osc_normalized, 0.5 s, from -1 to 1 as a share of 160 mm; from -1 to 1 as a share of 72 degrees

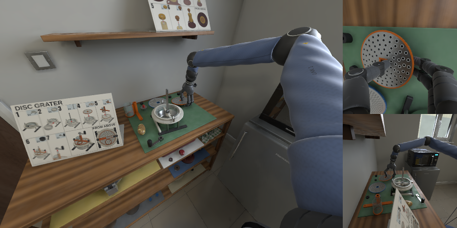R 939 -295 39, 19 7 -98, -92 -33 -21, 51, tips 0 -36 176, 15 37 178, -15 37 178. Base. Camera 142 -22 545, 78 -15 -61, -20 -98 0

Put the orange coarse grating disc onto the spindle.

[-0.028, -0.014, 0.010, 0.018, -0.047, -0.001, 0.64, 0.000, 0.030, -0.005, 0.000, -0.027, -0.006, 0.000, -0.023, -0.006, 0.000, 0.000, 0.000]
